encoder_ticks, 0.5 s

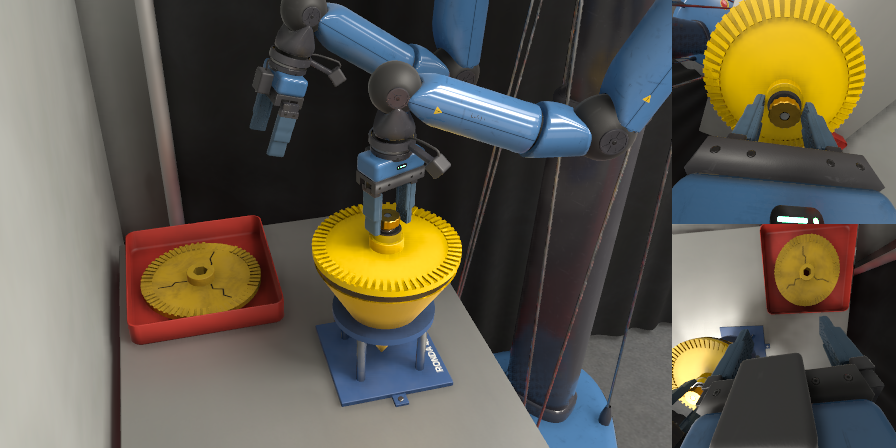R joints 28 -6 130 0 -105 0, 392 -385 359, 29 -16 -95, -48 -88 0, 94. L joints -47 18 91 0 -109 -58, 393 -121 299, 0 0 -100, 97 -26 0, 51. Torso joints 842. Base. Camera 1176 433 941, -63 -53 -56, -65 76 0
2371,1981,3530,2047,849,2048,94,1512,2252,3088,2047,806,1387,51,842,0,0,2048

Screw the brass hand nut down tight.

2371,1981,3530,2047,849,2047,94,1511,2255,3084,2045,805,2105,51,842,0,0,2048
